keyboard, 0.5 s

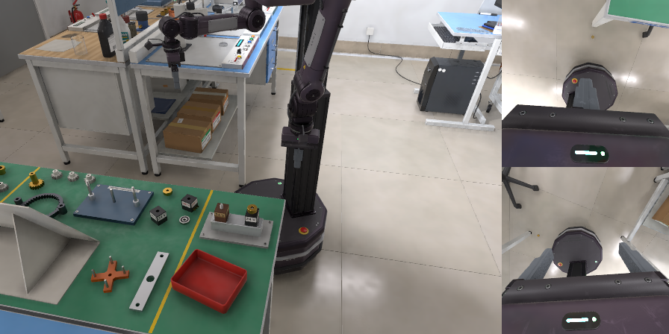R -302 607 1419, 0 100 0, -25 0 97, 110. L 154 694 962, 0 100 0, -99 0 15, 0. Base. Camera 1560, 0 59 80, 100 -1 0

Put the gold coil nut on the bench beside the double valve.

R> d1 L> d1 B -72 -31 0.1
